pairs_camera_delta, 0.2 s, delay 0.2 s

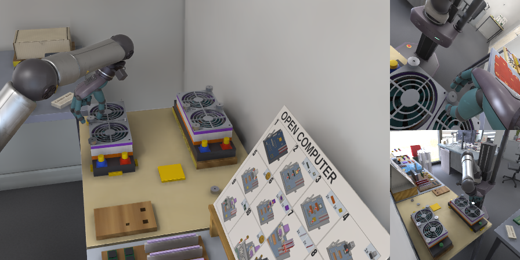R -323 -41 1430, -2 84 54, -92 19 -33, 36, tips 15 21 124, 24 72 125, 7 72 126, -10 40 66, -21 39 60. Base. Camera 848, 2 -84 -54

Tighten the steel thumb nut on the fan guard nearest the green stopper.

position x=+0 y=+0 z=+0 rotation rx=-0.2 ry=+0.3 rz=+0.2 grip=-26 thumb thumb_x=+0 thumb_y=+13 thumb_z=+0 index index_x=+0 index_y=-14 index_z=+0 middle middle_x=+0 middle_y=-14 middle_z=+0 ring ring_x=+0 ring_y=+1 ring_z=+0 little little_x=+0 little_y=+0 little_z=+0 | base forward=+0 left=+0 turn_left=+0.0
